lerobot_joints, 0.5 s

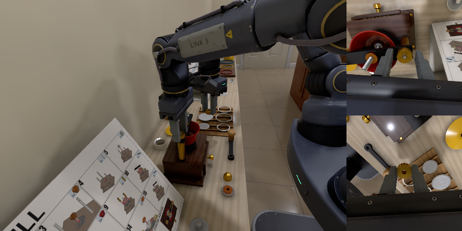R joints -14 31 13 95 -27 67 -18, 453 -79 951, 0 0 -100, 84 -55 0, 26. L joints -9 37 16 79 -29 75 -159, 516 100 972, 0 0 -100, 20 98 0, 39. Torso joints 460. Base. Camera 394 531 1285, 26 -83 -50, -96 -25 -9
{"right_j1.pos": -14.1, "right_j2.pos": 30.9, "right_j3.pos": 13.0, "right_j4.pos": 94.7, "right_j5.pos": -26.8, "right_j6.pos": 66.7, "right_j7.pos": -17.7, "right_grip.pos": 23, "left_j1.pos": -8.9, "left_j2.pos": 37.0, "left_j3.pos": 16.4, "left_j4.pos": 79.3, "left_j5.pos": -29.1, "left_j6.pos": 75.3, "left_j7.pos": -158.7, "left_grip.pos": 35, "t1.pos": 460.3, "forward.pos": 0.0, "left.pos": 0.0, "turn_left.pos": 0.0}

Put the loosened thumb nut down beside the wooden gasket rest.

{"right_j1.pos": -20.8, "right_j2.pos": 30.9, "right_j3.pos": -0.3, "right_j4.pos": 102.6, "right_j5.pos": -22.5, "right_j6.pos": 55.8, "right_j7.pos": 33.5, "right_grip.pos": 15, "left_j1.pos": -8.9, "left_j2.pos": 36.9, "left_j3.pos": 16.4, "left_j4.pos": 79.4, "left_j5.pos": -29.1, "left_j6.pos": 75.3, "left_j7.pos": -158.7, "left_grip.pos": 35, "t1.pos": 460.3, "forward.pos": -0.1, "left.pos": 0.0, "turn_left.pos": 0.0}
